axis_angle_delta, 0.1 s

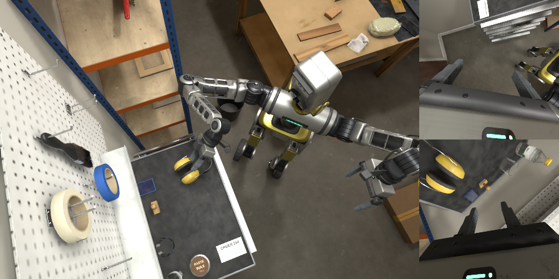R 466 -324 274, 71 -25 -66, 67 53 52, 52. L 365 228 468, 35 -17 -92, -89 -37 -27, 110. Camera 672 -156 1355, -29 -13 -95, -42 91 0

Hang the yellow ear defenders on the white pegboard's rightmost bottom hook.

right position: -1.8 1.7 -2.7; rotation: -0.32 0.82 0.47 9.6
left position: 0.0 0.0 0.0
